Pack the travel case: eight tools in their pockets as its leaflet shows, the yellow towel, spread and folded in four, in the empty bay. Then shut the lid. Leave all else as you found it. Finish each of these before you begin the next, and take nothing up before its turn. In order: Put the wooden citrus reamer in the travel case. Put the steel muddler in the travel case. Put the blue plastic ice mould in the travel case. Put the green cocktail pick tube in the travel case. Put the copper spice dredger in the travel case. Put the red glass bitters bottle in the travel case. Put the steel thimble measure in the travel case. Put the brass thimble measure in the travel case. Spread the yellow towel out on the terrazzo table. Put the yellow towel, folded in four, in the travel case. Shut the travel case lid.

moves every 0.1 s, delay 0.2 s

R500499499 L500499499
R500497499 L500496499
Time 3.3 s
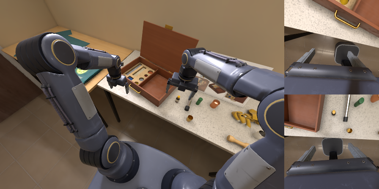C554 R547621338500600500593500463110e560536265 L460647367500600500593500463110e442540307 E522553

R500490498e500491500 L501489499e500491500
R501481498e500482500 L501481499e500482501
R501477499e500478501 L501477499e501478501
R500479499e500480501 L500479498e501480501
R500483499e500481502 L500483499e501482502
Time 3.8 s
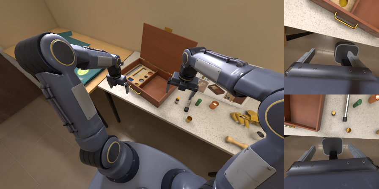C554 R547620338500600500593500463110e560536265 L460646367500600500593500463110e442540307 E522553

R501490498e500488501 L500490499e500489502
hold
R500500499
hold
hold
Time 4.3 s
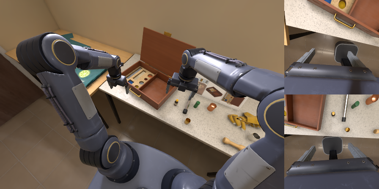C554 R547621338500600500593500463110e560536265 L460647367500600500593500463110e442541307 E522553

R508499489500499500500 L498492490500502500500
R516498479500497500500 L496484479500505500500
R525497468501496500500 L493475467501508500500
R532497460500495500500 L490469459500511500500
R538497454500494500500 L489464454500512500500
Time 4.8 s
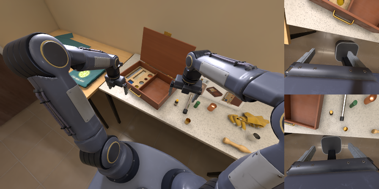C554 R551621332500600500594500466110e562535261 L459642361500600500591500458110e440539302 E522553

R541498450500493500500 L488462451500513500500
R541498448500492500500 L488464452500512500500
R539497449500493500500 L489468458499511501500
R540497450499493500500 L491475468499509501500
R541497449499493500500 L494482477499506500500
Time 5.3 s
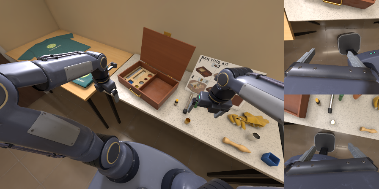C553 R571620308500600501597500478110e576532238 L452624338500600501579500439110e432534272 E522553

R541497450499493499500 L497491488499503500500
R540498450499493499500
R537498454500493500500
R534497459500494500500 L500500500
R527498467499496499500e501513471
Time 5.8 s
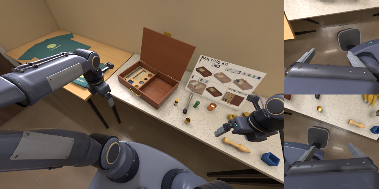C553 R595618279499600501600501492110e582539204 L450618330500600500574500433110e428536259 E522553

R518498477499497499500
R509499489
R504499496
hold
hold
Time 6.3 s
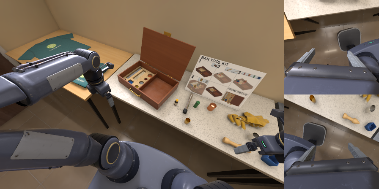C553 R603618269500600501600500497110e582543195 L450618330500600500574500433110e428536259 E522553

E498500
E481498
E452496
E418493
E395491
E390491
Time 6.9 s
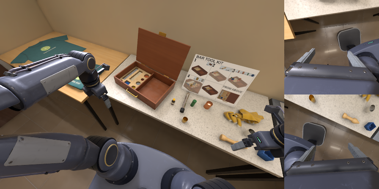C553 R600618276500600500600500504110e585543201 L443618326500600500579500439110e427536254 E518553

E404492
E436495
hold
hold
hold
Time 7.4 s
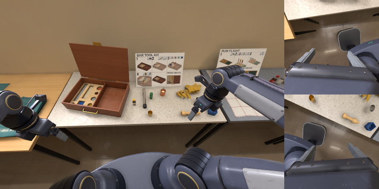C551 R564619319500600500585500553110e588544246 L403619286500600500599500486110e424537214 E489550

hold
hold
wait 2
B504503502
B513508508
B523515514
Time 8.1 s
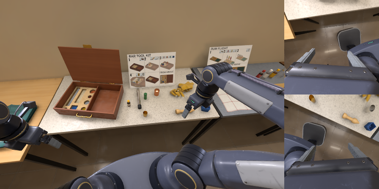C550 R560619322500600500583500556110e587544250 L400619282500600500599500490110e425537211 E486550

B532521520
B541527525
B547531528
B552535532
B553536533
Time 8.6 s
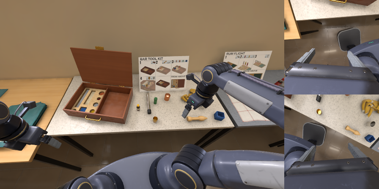C550 R560619322500600500583500556110e589544248 L400618282499600500599501490110e426537210 E486550

B553535533
B553535532
B548532530
B541527526
B535523521
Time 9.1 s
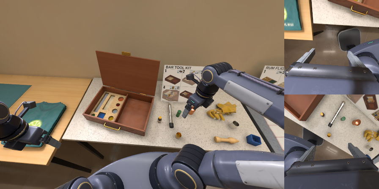C551 R561619322500600500583500556110e589544247 L401619281500600500599500490110e427537209 E486550

B524516514
B515509509
hold
hold
hold
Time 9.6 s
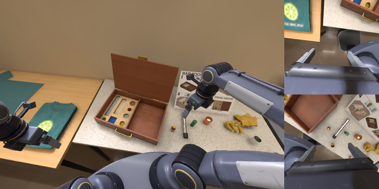C551 R561619322500600500583500556110e588544249 L401619281500600500599500490110e426537210 E486550

hold
hold
hold
hold
R509504496500506500495
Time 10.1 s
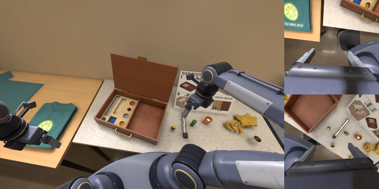C550 R560619322500600500583500556110e587544250 L401619282500600500599500490110e425537211 E486550

R519510491500514500486
R530516487500522500500
R539520484500527500475
R545523481500532500500
R549525479500535500482
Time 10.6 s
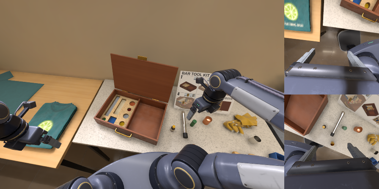C550 R570624318500600500594500535099e587545246 L400619282500600500599500490110e425537211 E486550

R550526478500536499500e490498489
R549525479500536499489e490495498
R551526479500537499500e490491508
R550526480500536500490e492489519
R550526480500536500500e496490528
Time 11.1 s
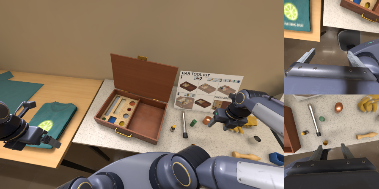C550 R599639306499600500593501464063e581543240 L400619282500600500599500490110e425537211 E486550

R550524480500535499495e509500520
R551524480500535498500e526515502
R551526480500536499500e534523494
R550527480500536500500
R550527480500536500500
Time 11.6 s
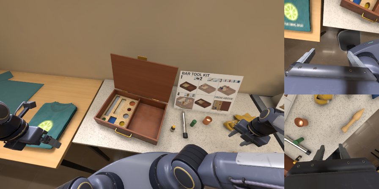C550 R623652296500600500556501417048e586544246 L400619282500600500599500490110e425537211 E486550

R547524481500534499500
R542521483499530499500
R532516488499523499500
R523512492500517499500
R512505496500509499500
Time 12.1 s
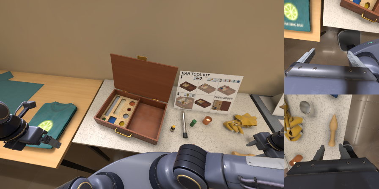C550 R648665286499600500498500400048e602558244 L400619282500600500599500490110e425537211 E486550

R504501499
R500499500
hold
hold
hold
hold
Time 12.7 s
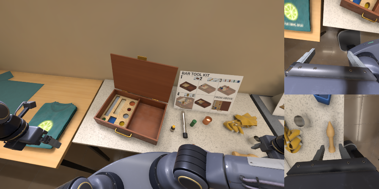C550 R653668284500600500487500401048e605562244 L400619282500600500599500490110e425537211 E486550

hold
R499498501
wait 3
R498511500500501500500
R498523501
R498533501501501500500
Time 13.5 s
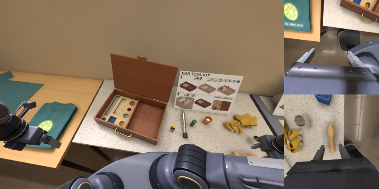C550 R652669285500600500486500401048e606562245 L400619282500600500599500490110e425537211 E486550

R499537501
R498534501
R499526501500500500465
R499513500e506512498
Re502505497
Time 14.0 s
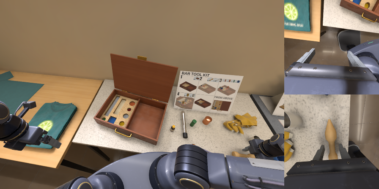C550 R652687285500600501485501401048e613573245 L400619282500600500599500490110e425537211 E486550

R499499499
hold
hold
hold
hold
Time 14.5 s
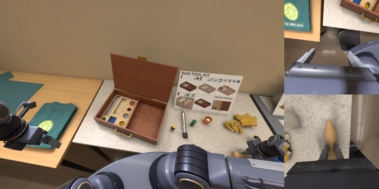C550 R652688285500600501485501401021e614574244 L400619282500600500599500490110e425537211 E486550

R499498500
R499488500
R496476501
R483467506500497500500
R467464511500493500500
R454466517500491500500
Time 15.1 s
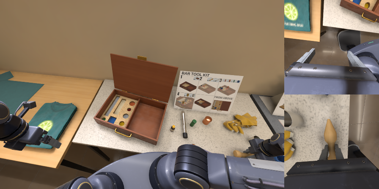C550 R649679286500600501487501401021e609568244 L400619282500600500599500490110e424537211 E486550

R446472520500490500500
R442474522500489500500
R442474522500488501500
R443475522500489501500
R444477522500489500500
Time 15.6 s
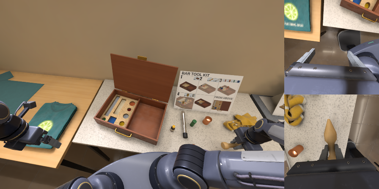C550 R624665296501600501504500400021e596551249 L400619282500600500599500490110e425537211 E486550

R453482519500491500500
R461486516500492501500e478489506
R466488514500493501500e497500487
R462486516501493501500
R453483521501491501500
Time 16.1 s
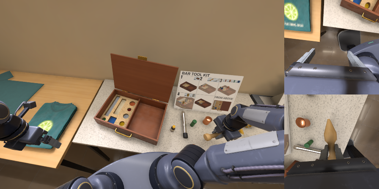C551 R597654306501600500523499403021e578538257 L401619282500600500599500490110e425537211 E486550

R444482525500489500500
R441483526500488500500
R454487520500491501500
R477494510500495501500
hold
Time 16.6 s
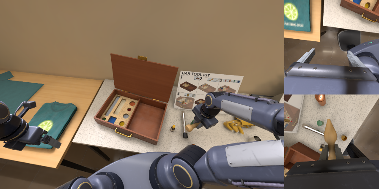C550 R572647317501600500539500408021e578538257 L401619282500600500599500490110e425537211 E486550

hold
hold
R500499500
R496498502501499500500
R475495511501495500500
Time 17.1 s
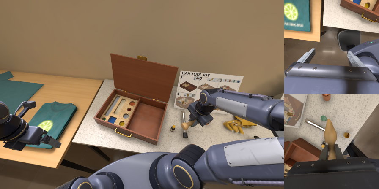C550 R569646319500600500541500409021e577538259 L400619282500600500599500490110e425537211 E486550

R453491521500491500500
R442491527499489500500
R440493528500488501500
R440496527501488501500
R440498527501488501500
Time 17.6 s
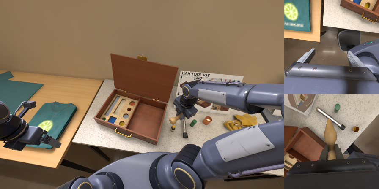C551 R549643328501600500553499415021e571535269 L401619282500600500599500490110e425537211 E486550

R440501527500488500500
R440504528500488500500
R440507528500488501500
R441509527500488501500
R442510527501488501500
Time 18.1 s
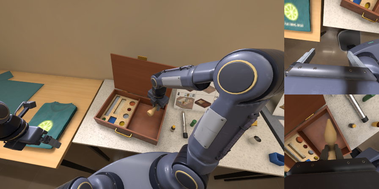C551 R513644344501600500572499431021e544535293 L401619282500600500599500490110e425537211 E486550

R441512528501488501500
R443514527501489501500
R443516527501489501500
R444517526501488501500
R444517526500488500500
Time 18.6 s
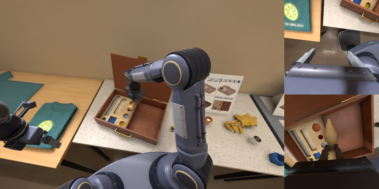C551 R485650357500600500584500446021e526544306 L401619281500600500599500490110e425537211 E486550

R448517525500489500500
R455517522501491501500
R470518515501494501500
R484518509501497500500
R495511504
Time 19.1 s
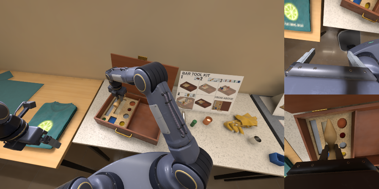C551 R457660369500600500593500463021e506563318 L401619281500600500599500490110e426537210 E486550

R500503501501499501500
hold
R502499500500500500500
hold
R501499499
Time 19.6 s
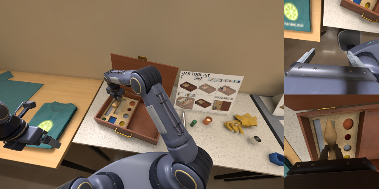C551 R454664371500600501594500466021e502568321 L401619281500600500599500490110e426537210 E486550

hold
hold
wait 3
R503499499
hold
hold
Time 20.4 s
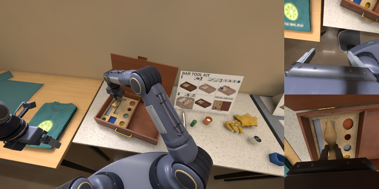C551 R454664371500600501594500465021e502568321 L401619281500600500599500490110e426537210 E486550

hold
R500508498
R500517496
R500524495
R500525496500499500500
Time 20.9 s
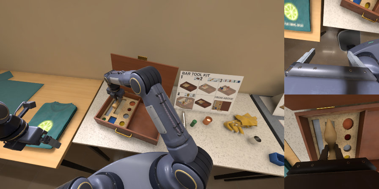C551 R454668370500600500594500465021e501569321 L401619281500600500599500490110e426537210 E486550

R500523497
R501518499
R501510500
R501503500
R501503499
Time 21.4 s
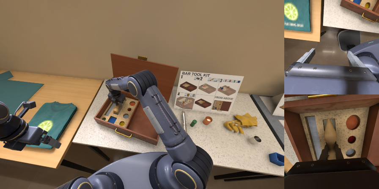C551 R454679369501600500594500466021e499574323 L401619281500600500599500490110e426537210 E486550

R501506499
R501507499
R501507500
R502507499
R502507499
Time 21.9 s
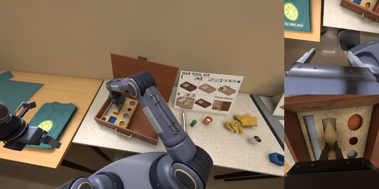C551 R454683369500600500594500466021e498577324 L401619281500600500599500490110e426537210 E486550

R501504499
hold
hold
R500500500500500501510
R500500500500500501507
hold
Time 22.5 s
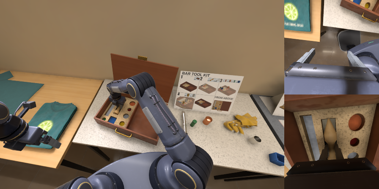C551 R454685369500600500594500466021e498578325 L401619281500600500599500490110e426537211 E486550

hold
R501500499
hold
R501494499
R501483499
R502470499
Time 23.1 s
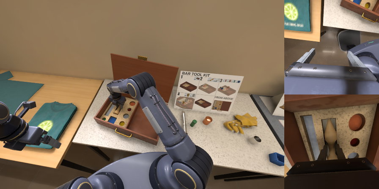C551 R454684369500600500594500466028e498578325 L401619281500600500599500490110e426537211 E486550

R505460498
R518461495500499500500
R539474490500498500500
R555486487500498500503
R561492485500497500500
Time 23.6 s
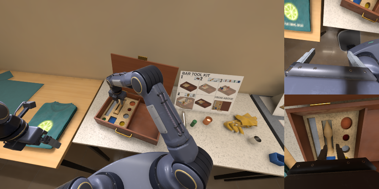C551 R459668368500600500595500467028e503567321 L401619281500600500599500490110e426537210 E486550

R561494484500497499504
R561494483500497499500
R562494483499497500505
R561494483499497500500
R561494482500497500506
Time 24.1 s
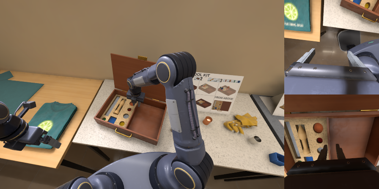C551 R495664359500600501596500473029e528549315 L401619281500600500599500490110e425537211 E486550

R561494482500497499500
R561496482500497499500
R560498483
R560500483499498500500
R560501482499497500500
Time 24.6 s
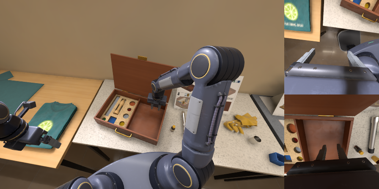C551 R527662350500600501598500478035e548542306 L401619281500600500599500490110e425537211 E486550

R562504482500497499500
R560506483500497499500
R557507483500497500500
R553508484500497500500
R542508487
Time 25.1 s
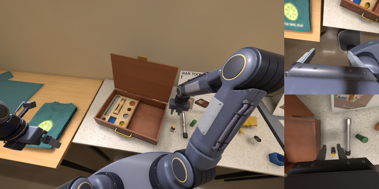C551 R556664342500600500599500483035e561540299 L401619282500600500599500490110e425537211 E486550

R532506490500499499500
R519503494500499499500
R508501497
hold
hold
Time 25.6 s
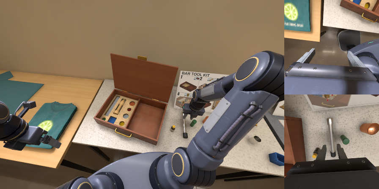C551 R574667337500600500599500486035e569542297 L400619282500600500599500490110e425537211 E486550

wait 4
R499500500
hold
hold
hold
R497511498500497500500
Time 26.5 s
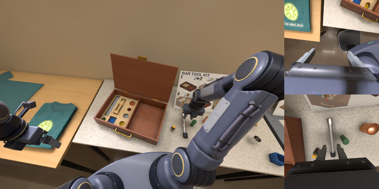C551 R574667338500600500599500486035e569542297 L401619282500600500599500490110e425537211 E486550

R495524498500495500500
R494536498500493500500
R495539499500493501500
R496536498
R499527499500499500480
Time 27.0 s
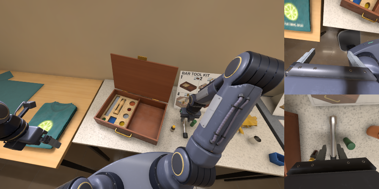C551 R572679337500600500600500494035e569546306 L401619282500600500599500490110e425537211 E486550

R500499499
hold
R500501499500500500509
hold
hold
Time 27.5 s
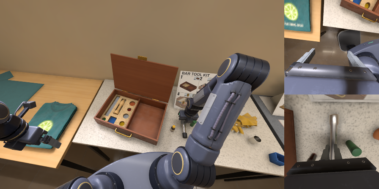C550 R571684337500600500600500496015e569552313 L401619282500600500599500490110e425537211 E486550

hold
hold
hold
R503499498500504501500
R506498498500507501500
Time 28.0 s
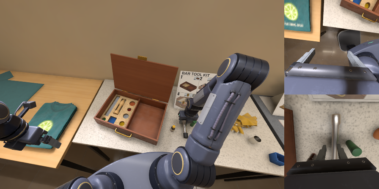C550 R572685337500600500600500496036e569552313 L401619282500600500599500490110e425537211 E486550

R507501498500507500503
R506506499500505500500
R503511499
R501512499500501500479
R500507499
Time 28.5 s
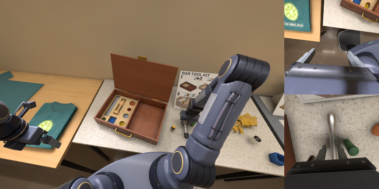C551 R574687336499600500599501486039e571554314 L400619282500600500599500490110e425537211 E486550

R500502499
hold
hold
hold
R500498499
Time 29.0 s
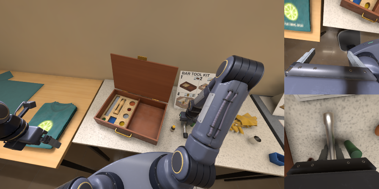C551 R574689336500600500599500486023e571555316 L400619281500600500599500490110e425537211 E486550

R500488499
R498476499
R488464498500501500500
R476457497
R463456497500502500500
R453460497
